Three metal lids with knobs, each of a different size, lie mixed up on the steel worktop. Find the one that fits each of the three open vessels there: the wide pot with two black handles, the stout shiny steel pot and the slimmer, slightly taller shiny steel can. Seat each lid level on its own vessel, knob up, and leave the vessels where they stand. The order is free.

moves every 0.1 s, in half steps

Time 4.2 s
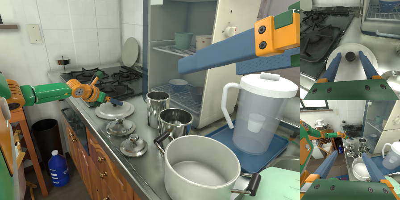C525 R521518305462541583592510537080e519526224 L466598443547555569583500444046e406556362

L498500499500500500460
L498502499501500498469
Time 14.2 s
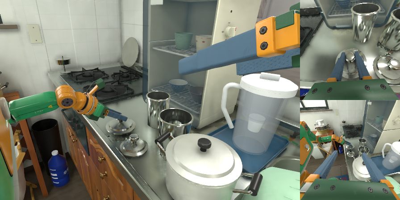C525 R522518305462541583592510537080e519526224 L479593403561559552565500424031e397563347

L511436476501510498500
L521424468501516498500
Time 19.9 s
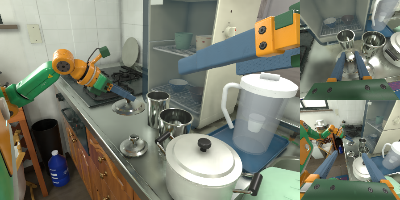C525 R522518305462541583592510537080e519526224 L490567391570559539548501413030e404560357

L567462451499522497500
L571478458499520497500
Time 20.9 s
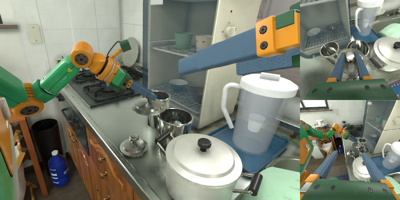C525 R522518305462541583592510537080e519526224 L507562382576559529535500406030e419558362

L527504497497500505500
L553506496494500510500
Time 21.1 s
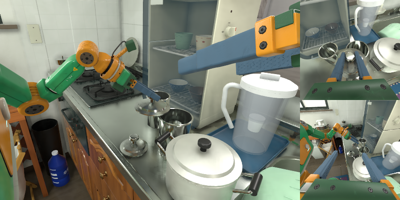C525 R521518305462541583592510537080e519526224 L511563382574561528535500406030e423558362

L569508492493500512500
L573508489496500511500
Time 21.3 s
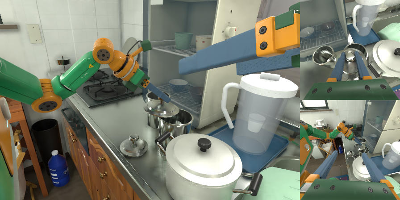C525 R522518305462541583592510537080e519526224 L519564381570566526535500406030e432555362

L562508489497500510500
L544508491496500507500
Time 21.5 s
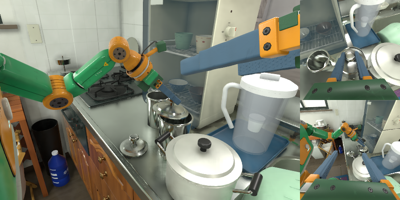C525 R522519305462541583592511537080e519526224 L526565380567569525535500406030e440552361

L525514496498502503500e527480502
L511518502e509486505
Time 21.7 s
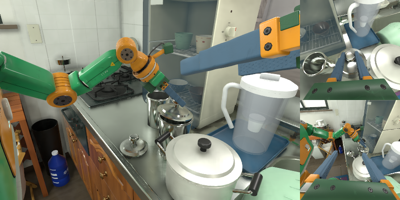C525 R522518305462541583592510537080e518526224 L529567380567570525535500406030e443550361

L506516506e505492503
L508512507500500496500
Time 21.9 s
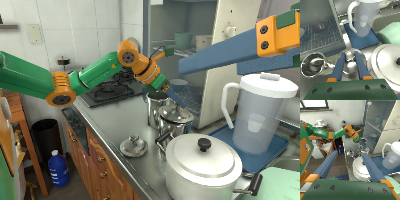C525 R521518305462541583592510537080e518526224 L529568381567570525535500406030e443550361

L503508502504498489500
L496508500506498485500
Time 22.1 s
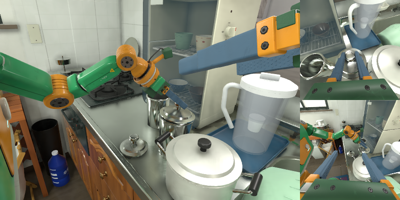C525 R522518305462541583592510537080e519526224 L530569381571566527535500406030e442551361

L491510499507500483500
L488510497506500485500
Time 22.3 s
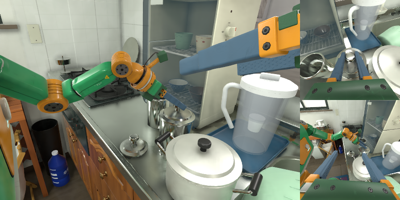C525 R522518305462541583592510537080e519526224 L529569380575560528535500406030e438554360

L489508498502500492500
hold
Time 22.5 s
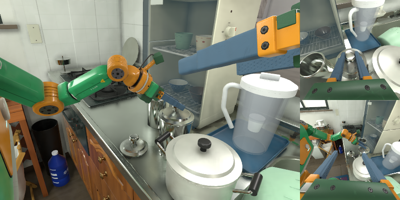C525 R521518305462541583592510537080e519526224 L528569380577558529535500406030e435556360

hold
L497508501
L497508501499500502528
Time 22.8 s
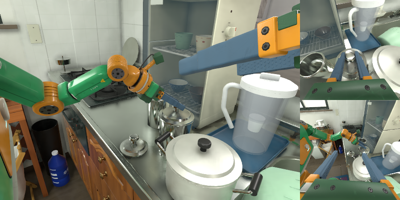C525 R522518305462541583592510537080e519526224 L528569380577558529535500406030e435556360

hold
hold
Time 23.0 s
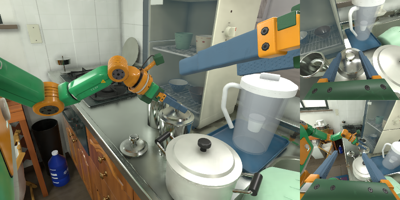C525 R522519305462541583592511537080e519526224 L529570380576558528535500406059e435556360

hold
L490498497
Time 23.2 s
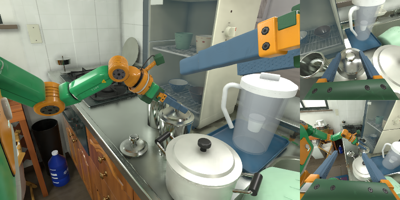C525 R522518305462541583592511537080e519526224 L529570380576558528535500406058e435556360

L468492491
L442488485
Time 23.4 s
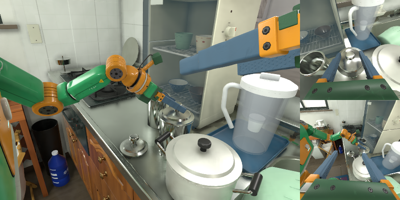C525 R522518305462541583592511537080e518526224 L526569379576558528535500406058e433557360

L420498479
L408512479
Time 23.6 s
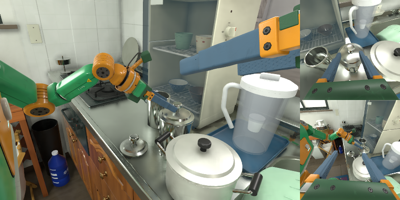C525 R522518305462541583592511537080e519526224 L518568377576558528535500406058e426558361

L405526485
L407536486500498500500
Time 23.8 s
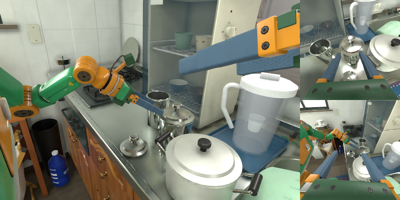C525 R522518305462541583592510537080e519526224 L507571375577558528535499406058e415559360

L411546486
L417552487
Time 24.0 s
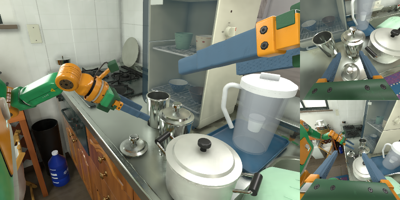C525 R521518305462541583592511537080e519526224 L497575374577557529536499407058e403559358

L430556490501500503500
L447552492
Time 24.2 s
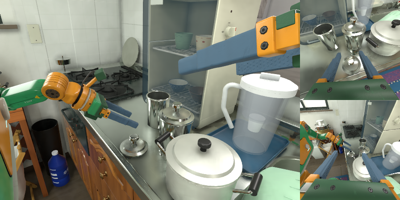C525 R521518305462541583592510537080e519526224 L490581372577557529535500406058e393556354

L470532496e471496479
L488514500
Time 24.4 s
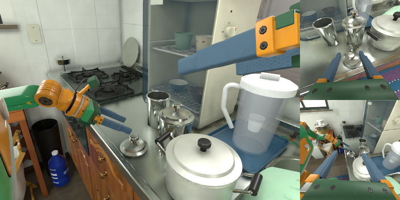C525 R521518305462541583592510537080e519526224 L486584372577557529535500406058e389556351

hold
hold
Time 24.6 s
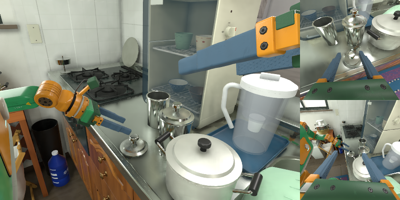C525 R522518305462541583592510537080e519526224 L486585372576558529536500407058e389556351

L510518503
L523534508e528526491
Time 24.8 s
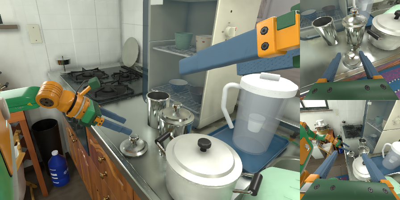C525 R522518305462541583592510537080e519526224 L487586372576558529536500407058e390557351

L527544509e536536477
L528546507e537534473
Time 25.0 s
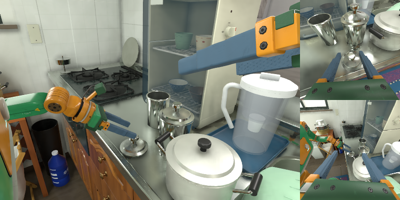C525 R522518305462541583592510537080e519526224 L490591373576558529536500407058e394561348

L520540505e528524479
L510532503e518516485
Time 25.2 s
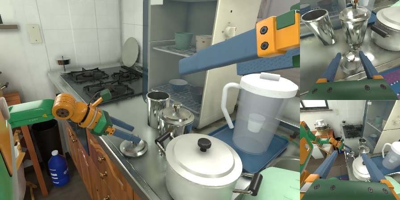C525 R522518305462541583592510537080e519526224 L493595374576558529535500406058e397564345

L503518502
hold
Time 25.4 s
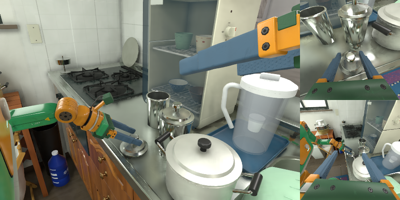C525 R522518305462541583592510537080e519526224 L494597374576558529535500406058e398565344

hold
hold
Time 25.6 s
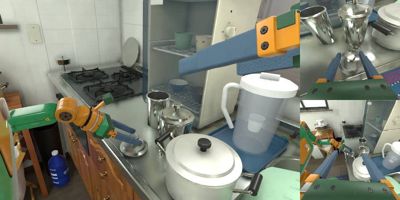C525 R522518305462541583592510537080e519526224 L494597374576558529535500406058e399565344

L497502501500500500460
L497502501500500500460
